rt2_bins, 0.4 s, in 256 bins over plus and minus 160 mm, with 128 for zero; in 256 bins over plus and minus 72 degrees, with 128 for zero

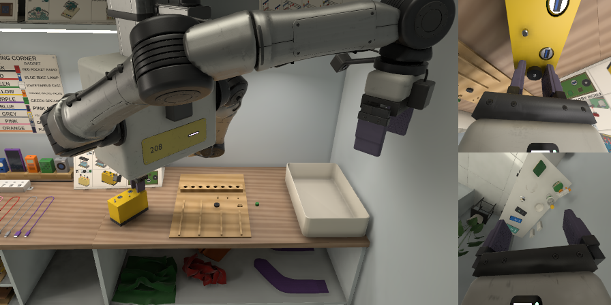R 577 33 723, 0 0 -100, 0 100 0, 94. L -388 137 117, 0 0 -100, -100 -1 0, 32. Base. Camera 735 -486 944, -60 64 -47, 72 69 2

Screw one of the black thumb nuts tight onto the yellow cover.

0 128 128 128 128 128 128 0 128 128 129 128 128 168 169 128 128 128
